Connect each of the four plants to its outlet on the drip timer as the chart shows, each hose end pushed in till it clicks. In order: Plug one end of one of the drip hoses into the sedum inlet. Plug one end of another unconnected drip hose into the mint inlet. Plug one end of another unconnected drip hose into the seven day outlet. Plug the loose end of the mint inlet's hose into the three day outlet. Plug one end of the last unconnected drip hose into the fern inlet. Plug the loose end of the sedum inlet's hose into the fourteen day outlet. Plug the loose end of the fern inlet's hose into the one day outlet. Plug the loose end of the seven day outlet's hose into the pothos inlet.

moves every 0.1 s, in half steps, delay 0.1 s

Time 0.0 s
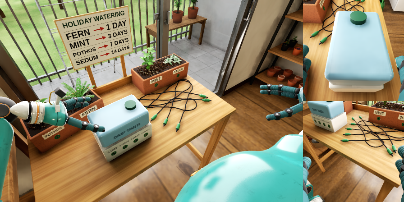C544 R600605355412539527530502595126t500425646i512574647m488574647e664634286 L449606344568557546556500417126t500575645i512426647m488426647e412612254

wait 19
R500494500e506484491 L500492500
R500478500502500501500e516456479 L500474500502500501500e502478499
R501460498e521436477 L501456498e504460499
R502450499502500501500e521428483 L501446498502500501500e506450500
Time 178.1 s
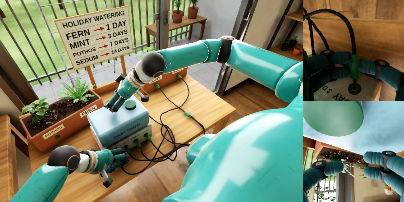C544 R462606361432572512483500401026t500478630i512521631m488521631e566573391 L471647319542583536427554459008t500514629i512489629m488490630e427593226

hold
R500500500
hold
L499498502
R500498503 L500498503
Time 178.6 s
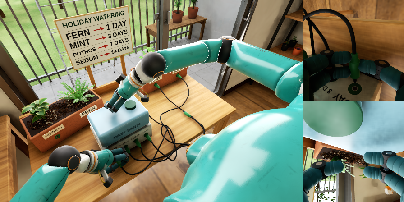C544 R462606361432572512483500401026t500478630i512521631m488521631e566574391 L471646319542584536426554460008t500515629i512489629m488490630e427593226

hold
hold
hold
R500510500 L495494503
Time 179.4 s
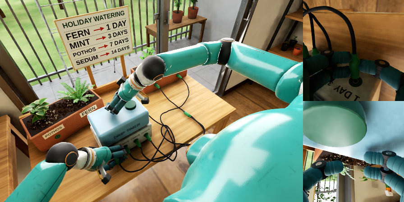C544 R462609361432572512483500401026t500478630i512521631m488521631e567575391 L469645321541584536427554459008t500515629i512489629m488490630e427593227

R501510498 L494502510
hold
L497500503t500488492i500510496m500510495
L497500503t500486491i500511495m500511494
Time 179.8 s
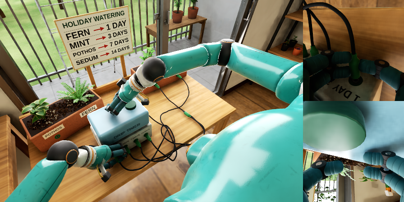C544 R462610361431572512483500401026t500478630i512521630m488521631e567576391 L469646322541584536427554459008t500514629i512490629m488490630e427594229

Lt500485490i500512494m500512494
L496500505502500501500t500484489i500513493m500513493
R502510501 L491500513503502503500t500484490
R502512501 L484498521503506503500
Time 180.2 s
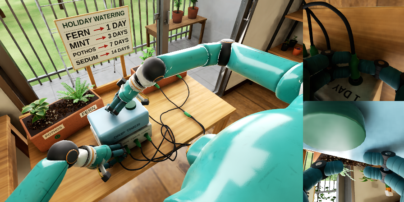C544 R462610361431572512483500401026t500478630i512520630m488521631e567576391 L469646323541584536426554459007t500514629i512490630m488490630e427595229

L486498519
R502512501i500502502 L488498516
L496498505502500501500
Ri500503503 L503498497
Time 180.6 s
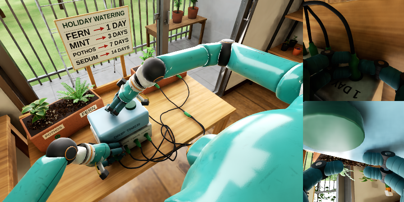C544 R462610361431572512483500401026t500478630i512520629m488521631e567576391 L467646324542584536425554462007t500514629i512490630m488490630e427595231

L504498495
hold
Ri500503504
hold
R502510501
R502502501 L501498498t500490493i500507495m500507495
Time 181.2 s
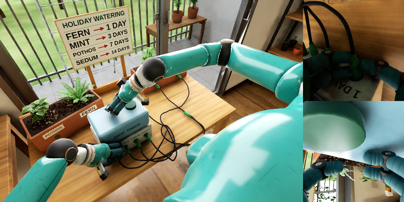C544 R462610361431572512483500401026t500478630i512520629m488521631e567576391 L467646324541584537424553462006t500514629i512490630m488490630e427595230

R502490501i500504504 L499498502t500500498i500497499m500497499
R499476502500500500500 Lt500508501i500490501m500490501
R497466500i500501501 L499500502t500509502i500489501m500489501
R500478500i500498498 Lt500509502i500489501m500490501
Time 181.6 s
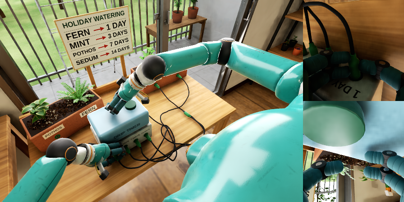C544 R462608361432572511483500401027t500478630i512523633m488521631e567575391 L467646324541584536425554462012t500516629i512487630m488487630e427595230

Lt500504500i500495500m500495500
Ri500498498 Lt500500499i500499500m500499500
hold
hold
hold
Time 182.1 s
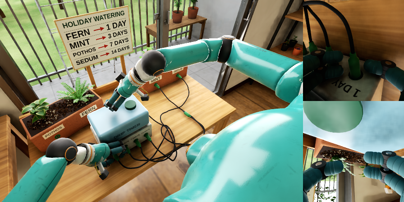C544 R462605361432572512483500401027t500478630i512521631m488521631e566573391 L467646325541584536424554462026t500522629i512479630m488479631e427595230

L500502497
hold
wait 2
R511486512505508504500 L498482490
R524476524511520509500 L499462480
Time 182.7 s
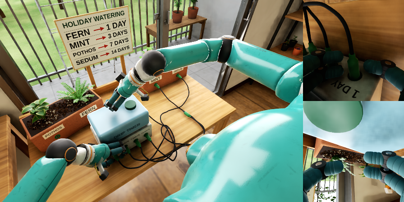C544 R462605361432572512483500401026t500478630i512521631m488521631e566573391 L467646324541584536425554462026t500522629i512479630m488479631e427595230

R541474533514534515500 L519448487500496503500
R554478539515548519500 L546446503500494503500
R566472549508554512500 L568458525499494504500
R570466556496554505500 L585476542498492506500
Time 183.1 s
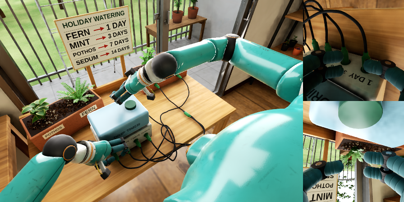C544 R470599368430562535460505409026t500478630i512521631m488521631e571573393 L471636322539584538425552460026t500522629i512479630m488479631e425589229

R568466565487548494500 L592486553498494506500
R567472572481540486500 L592490556495494506500
R565478578482530484500 L590494558492494509500
R564486582485522487500 L588498561491494511500
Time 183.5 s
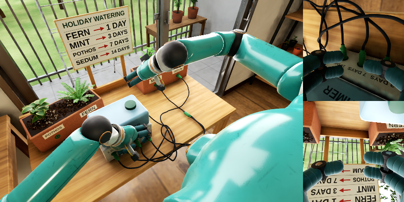C544 R485592382447567552430500428026t500478630i512521631m488521631e576569395 L490632333533587537424548455026t500522629i512479630m488479631e426599254

R565492583489512491500e573484513 L586498562489494512500
R567496582e586488511 L584498565488494511500
R569498579500502500500e595494506 L584500568487494512500
R573502574 L581502571487494515500
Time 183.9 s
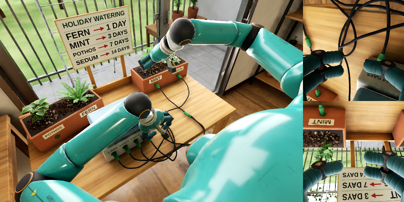C544 R499590400457574551423500436026t500478630i512521631m488521631e592565398 L508632347524592532423538449026t500522629i512479630m488479631e438603287

R576500571 L579502574486494517500
R578504568 L576508574481494518500
R584504565 L574512573481494518500
R586506562 L573518572481494518500
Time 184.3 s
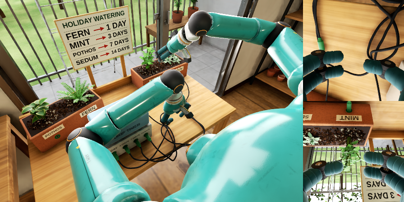C544 R515591416457574551423500436026t500478630i512521631m488521631e613565397 L525633363510597521422521441026t500522629i512479630m488479631e458597313

R588506558 L564524566481496518500
R587506555 L555530559484496515500
R584506550 L540534545492498509500
R577506543 L526532531
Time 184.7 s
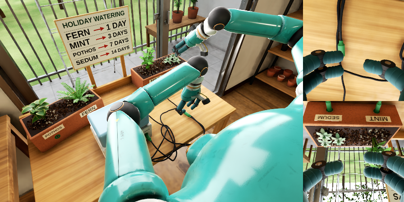C544 R532592428457575551423500436026t500478630i512521631m488521631e632562391 L537637376497600508422503437026t500522629i512479630m488479631e483590326

R562504533 L512520516
R547504525 L503508505
R527502515
hold
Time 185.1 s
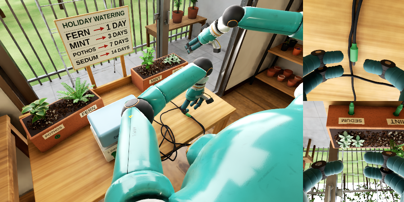C544 R548593437457575551423500436026t500478630i512521631m488521631e644557384 L542642381495600506423500437026t500522629i512479630m488479631e490590328

R500500500502500501500
hold
hold
L496524502511496488500
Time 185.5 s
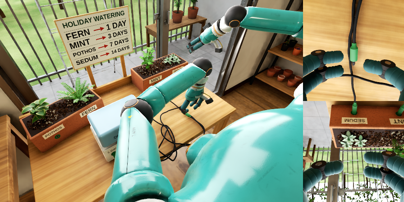C544 R549593438457574552423500436026t500478630i512521631m488521631e645557383 L542643381495600506423500437026t500522629i512479630m488479631e490590328

L490548502518494479500
L490552499514496483500
L497538500
L503522500
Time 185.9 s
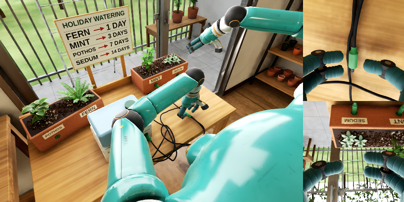C544 R549594438457574552423500436026t500478630i512521631m488521631e645557383 L541650382505599515425514435026t500522629i512479630m488479631e482598323

L503508500
hold
hold
L502504501t500495500i500505500m500505500
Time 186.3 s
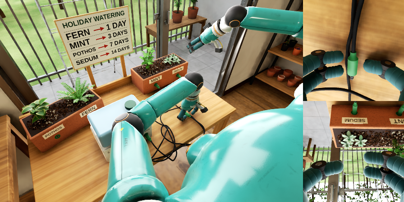C544 R549593438457574552423500436026t500478630i512521631m488521631e645557383 L541653382505599516425514435026t500522629i512479630m488479631e483599323

L504508501502502501500
L504508501t500495500i500505500m500505500
Lt500497500i500505500m500505500
Li500505500m500505500
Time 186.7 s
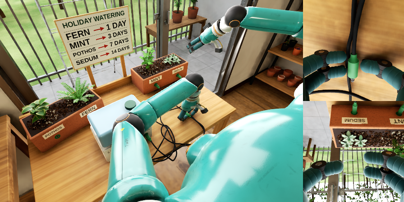C544 R549593438457574552423500436026t500478630i512521631m488521631e645557383 L541654382505599516424514436017t500517629i512483631m488483631e483599323

Lt500498501i500505500m500505500
Lt500497501i500505500m500505500
Lt500502501i500505500m500505500
Lt500502500i500506499m500506499
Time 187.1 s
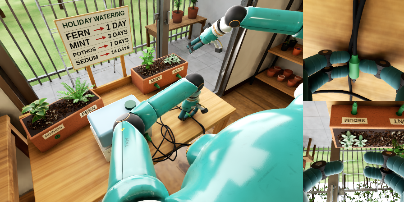C544 R549593438457574552423500436026t500478630i512521631m488521631e645557383 L542654382505599516424514436011t500515630i512487631m488487631e483599323

Li500506499m500501499
Li500506499
Lt500498500i500502499m500501499
Lt500492496i500505496m500507497
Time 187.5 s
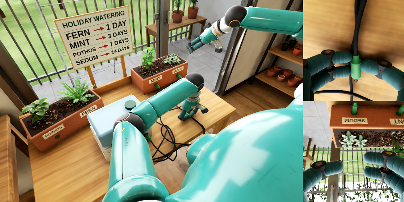C544 R549594438457574552423500436026t500478630i512521631m488521631e645557383 L542654382505599516424514436011t500518630i512490631m488489631e483599323

Lt500486492i500510493m500511494
L498502499t500483490i500514491m500514492
hold
Li500512493
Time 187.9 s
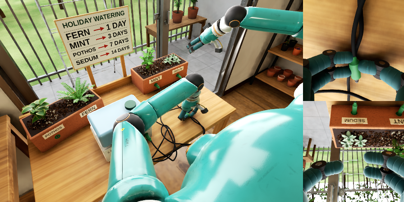C544 R549594438457574552423500436026t500478630i512521631m488521631e645557383 L542654382505599516424514436005t500514628i512493629m488490630e483599323

Lt500485491m500515492
hold
hold
hold
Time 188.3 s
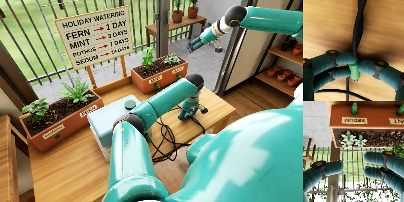C544 R549593438457574552423500436026t500478630i512521631m488521631e645557383 L541654382505599516424514436003t500513629i512496628m488490630e483599323

hold
hold
hold
hold
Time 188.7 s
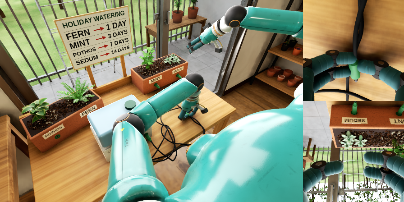C544 R549593438457574552423500436026t500478630i512521631m488521631e645557383 L541654382505599516424514436003t500513629i512496628m488490630e483599323

hold
hold
hold
hold
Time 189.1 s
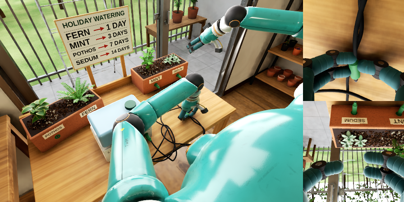C544 R549593438457574552423500436026t500478630i512521631m488521631e645557383 L541654382505599516424514436003t500513629i512496628m488490630e483599323

hold
hold
hold
hold
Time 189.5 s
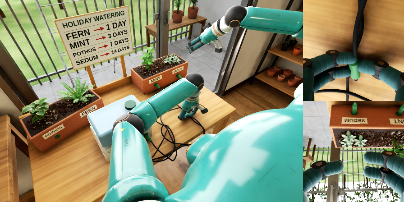C544 R549593438457574552423500436026t500478630i512521631m488521631e645557383 L541654382505599516424514436003t500513629i512496628m488490631e483599323

hold
hold
hold
hold
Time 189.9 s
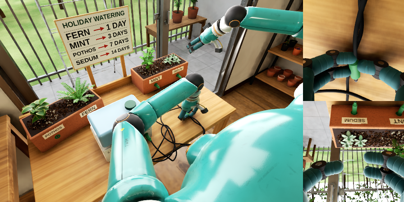C544 R549593438457574552423500436026t500478630i512521631m488521631e645557383 L541654382505599516424514436003t500513629i512496629m488490631e483599323

hold
hold
hold
hold
